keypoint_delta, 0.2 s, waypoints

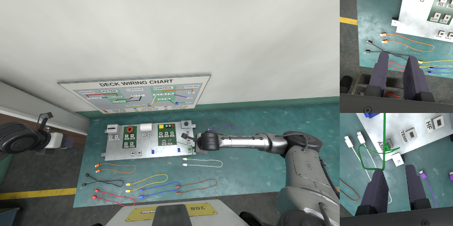R 155 682 66, -11 99 2, 17 0 99, 28. L -458 514 55, 0 100 0, 100 0 7, 24. Base. Head -4 69. Camera 852, 0 93 36, 100 0 0

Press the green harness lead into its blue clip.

R510499501498500494493500504 L500500500 B500500500
